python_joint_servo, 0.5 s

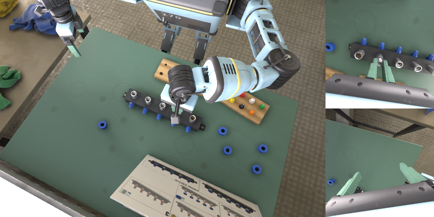R joints 156 68 -98 117 -69 103 -60, 421 -335 991, 0 0 -100, -93 -37 0, 110. L joints 132 26 -85 89 98 -99 58, 550 113 934, 0 0 -100, -9 -100 0, 14. Torso joints 305. Base. Camera 819 156 1628, -34 -13 -93, -32 95 -1
right.servo_j([2.719, 1.181, -1.715, 2.047, -1.204, 1.803, -1.051])
right.gripper.move(0.110)
left.servo_j([2.311, 0.451, -1.482, 1.546, 1.705, -1.732, 1.017])
left.gripper.move(0.014)
torso.move(0.305)
base.move(0.000, 0.000, 0.000)

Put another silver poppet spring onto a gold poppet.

left.servo_j([2.301, 0.453, -1.485, 1.552, 1.696, -1.724, 1.019])
left.gripper.move(0.028)
